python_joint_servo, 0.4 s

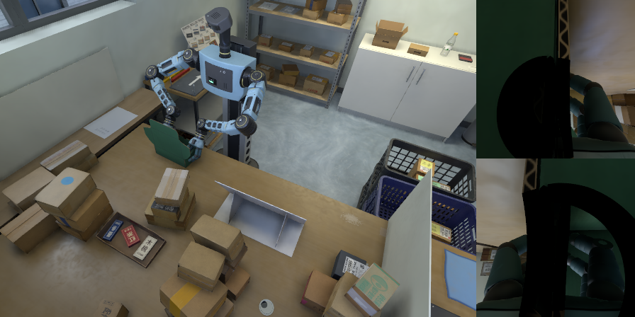R joints 49 55 -90 117 4 -59 -4, 487 -179 42, 71 5 -70, -6 100 1, 13, tips 19 -18 128, 19 12 126, -19 10 126, -19 -13 127. L joints 66 22 -112 106 12 -79 20, 472 44 34, 71 3 -70, -5 100 -1, 2, tips 18 8 130, 19 -11 130, -19 -11 130, -19 8 131. Torso joints 689. Base. Camera 1253 863 1186, -59 -37 -72, -55 83 3
right.servo_j([0.850, 0.966, -1.575, 2.049, 0.063, -1.034, -0.063])
right.gripper.move(0.013)
right.move_thumb(0.019, -0.018, 0.128)
right.move_index(0.019, 0.012, 0.126)
right.move_middle(-0.019, 0.010, 0.126)
right.move_ring(-0.019, -0.013, 0.127)
left.servo_j([1.160, 0.391, -1.950, 1.845, 0.217, -1.385, 0.350])
left.gripper.move(0.002)
left.move_thumb(0.018, 0.008, 0.130)
left.move_index(0.019, -0.011, 0.130)
left.move_middle(-0.019, -0.011, 0.130)
left.move_ring(-0.019, 0.008, 0.131)
torso.move(0.689)
base.move(0.000, 0.000, 0.000)

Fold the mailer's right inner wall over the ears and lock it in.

right.servo_j([0.843, 0.946, -1.616, 1.996, 0.007, -1.002, -0.021])
right.gripper.move(0.007)
right.move_thumb(0.019, -0.014, 0.128)
right.move_index(0.019, 0.007, 0.127)
right.move_middle(-0.019, 0.008, 0.126)
right.move_ring(-0.019, -0.008, 0.126)
left.servo_j([1.156, 0.384, -1.950, 1.832, 0.211, -1.391, 0.357])
left.gripper.move(0.000)
left.move_thumb(0.019, -0.017, 0.114)
left.move_index(0.019, 0.025, 0.102)
left.move_middle(-0.019, 0.028, 0.102)
left.move_ring(-0.019, -0.030, 0.101)
torso.move(0.688)
